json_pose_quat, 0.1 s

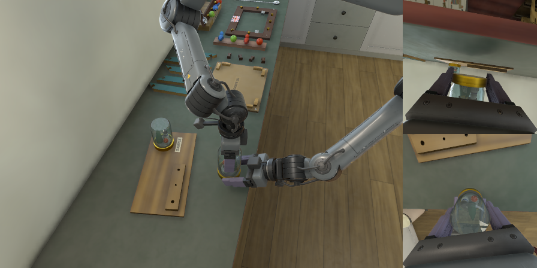R 267 -107 950, 0 0 -100, -76 -65 0, 72. L 263 -102 877, 38 -80 -46, 90 43 1, 72. Base. Camera 683 220 1657, -45 -48 -75, -70 72 -4
{"right": {"position": [0.267, -0.107, 0.950], "rotation": [0.001, 0.907, -0.420, -0.002], "gripper": 0.072}, "left": {"position": [0.263, -0.102, 0.877], "rotation": [0.442, 0.458, 0.720, -0.277], "gripper": 0.072}, "base": [0.000, 0.000, 0.000]}

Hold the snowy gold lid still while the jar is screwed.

{"right": {"position": [0.267, -0.106, 0.951], "rotation": [0.001, 0.789, -0.615, -0.002], "gripper": 0.067}, "left": {"position": [0.263, -0.102, 0.878], "gripper": 0.068}}
